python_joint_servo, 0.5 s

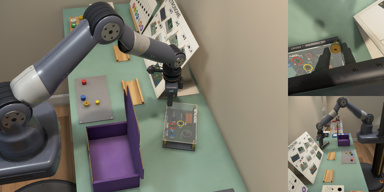R joints -17 64 61 -1 54 -147, 612 168 69, 2 0 -100, 27 96 0, 31. Torso joints 566. Base. Camera 290 -728 1054, 16 68 -71, 98 -21 3
arm.servo_j([-0.299, 1.108, 1.071, -0.014, 0.938, -2.566])
arm.gripper.move(0.031)
torso.move(0.566)
base.move(0.000, 0.000, 0.000)

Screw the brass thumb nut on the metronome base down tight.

arm.servo_j([-0.299, 1.110, 1.069, -0.012, 0.941, -2.580])
arm.gripper.move(0.023)
